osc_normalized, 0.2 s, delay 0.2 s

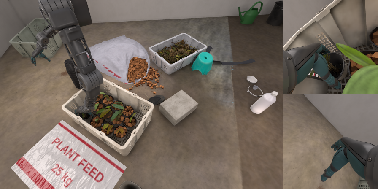R 366 -353 288, 0 0 -100, 100 0 0, 96, tips 15 -12 123, 21 106 124, 4 106 125, -13 107 122. L 175 205 84, 1 -1 -100, -76 65 -1, 96, tips 15 17 120, 21 -110 121, 4 -111 123, -12 -111 120. Base. Camera 20 952 1130, -27 -55 -79, -89 45 0

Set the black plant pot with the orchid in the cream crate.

[0.000, 0.000, 0.000, 0.000, 0.000, 0.000, -1.00, 0.000, 0.000, 0.000, 0.000, 0.000, 0.000, 0.000, 0.000, 0.000, 0.000, 0.000, 0.000, -0.004, -0.003, 0.126, 0.000, 0.000, 0.000, -1.00, -0.009, -0.005, 0.001, 0.000, 0.000, 0.000, 0.000, 0.000, 0.000, 0.000, 0.000, 0.000, 0.000, 0.000, 0.000]
